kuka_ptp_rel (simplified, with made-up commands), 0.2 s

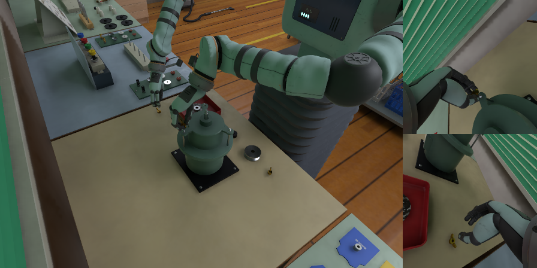R joints 60 67 -95 86 114 -17 -27, 481 -298 71, -1 0 -100, 72 70 -1, 26, tips 12 20 104, 20 59 105, 6 58 105. L joints 80 25 -78 85 74 -98 121, 538 0 224, 1 0 -100, -98 -18 -1, 5, tips 12 -28 104, 20 -45 105, 5 -46 105. Torso joints 357. Base. Camera 761 421 686, -38 -57 -73, -84 54 2

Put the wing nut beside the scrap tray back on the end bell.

R: PTP_REL {A1 -7.46, A2 -2.19, A3 8.49, A4 -5.78, A5 6.72, A6 -4.43, A7 -10.62}
R: GRIP(26.3)
L: PTP_REL {A1 -0.10, A2 0.11, A3 0.07, A4 -0.16, A5 -0.13, A6 0.30, A7 -0.34}
L: GRIP(0.0)
